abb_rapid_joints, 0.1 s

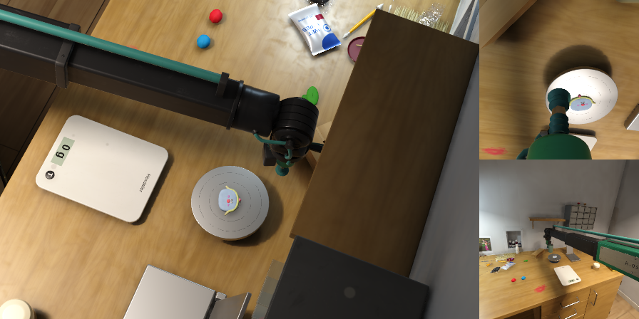R joints 37 84 224 248 0 -84 -17, 803 -574 129, 0 0 -100, -35 -94 0, 40. Torso joints 669. Camera 427 -1039 1468, 21 35 -91, 91 -40 6
MoveAbsJ [37.3,84.2,223.6,248.4,-0.2,-84.3,-16.8], vmax, fine, tool0;
g_MoveTo 40.0;
Set_torso [668.8];

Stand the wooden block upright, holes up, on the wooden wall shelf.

MoveAbsJ [36.1,84.4,239.8,264.3,-0.2,-84.4,-25.1], vmax, fine, tool0;
